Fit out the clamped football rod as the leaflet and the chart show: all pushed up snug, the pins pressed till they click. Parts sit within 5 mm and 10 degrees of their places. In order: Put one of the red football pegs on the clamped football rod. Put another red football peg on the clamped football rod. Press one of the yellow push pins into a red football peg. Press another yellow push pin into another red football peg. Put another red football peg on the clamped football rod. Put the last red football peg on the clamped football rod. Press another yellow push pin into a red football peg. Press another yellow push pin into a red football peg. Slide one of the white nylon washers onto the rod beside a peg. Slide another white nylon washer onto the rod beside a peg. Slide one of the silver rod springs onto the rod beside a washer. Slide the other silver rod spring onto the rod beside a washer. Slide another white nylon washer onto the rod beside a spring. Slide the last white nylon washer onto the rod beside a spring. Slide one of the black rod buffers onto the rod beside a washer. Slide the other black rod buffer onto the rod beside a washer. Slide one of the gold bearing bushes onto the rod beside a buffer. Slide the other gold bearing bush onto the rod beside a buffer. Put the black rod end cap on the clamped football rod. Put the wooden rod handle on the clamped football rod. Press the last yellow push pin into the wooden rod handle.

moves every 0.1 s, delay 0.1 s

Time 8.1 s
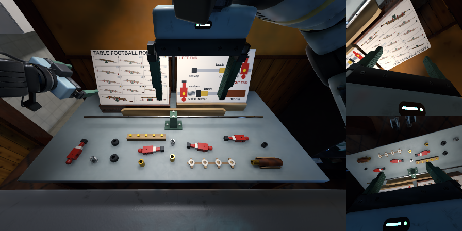C546 R507537296501600499400501500110e575516303 L415558350505551586435436541110e373494246 E500546

L509506495502510503500e497503497
L507505495502508503500e497502498
L505506496501506502500e498503500
L504502498500504501500e499501499
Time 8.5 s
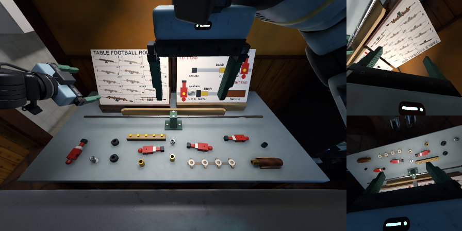C546 R507537296501600500400501500110e575516303 L419560348514549586444432547110e372495245 E500546

Le499501500
L500499500
hold
hold
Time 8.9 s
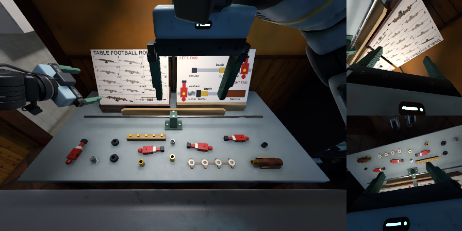C546 R507537296501600500400501500110e575516303 L419560347515550586444433548110e372495245 E500546

hold
L500500500501500500500
L500498500501501500500
L499496500502503500500
L498493501503505501500e497502493
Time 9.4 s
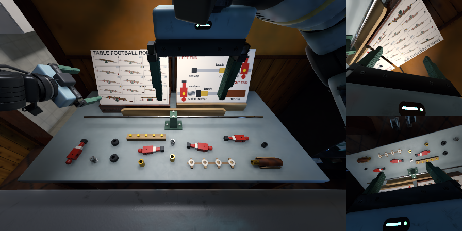C546 R507537296501600499400501500110e575516303 L419560347516549586445432548110e370497244 E500546

L498490501505507501500e496503491
L498488500506508501500
L498487499507510502500
L497487497507513503500
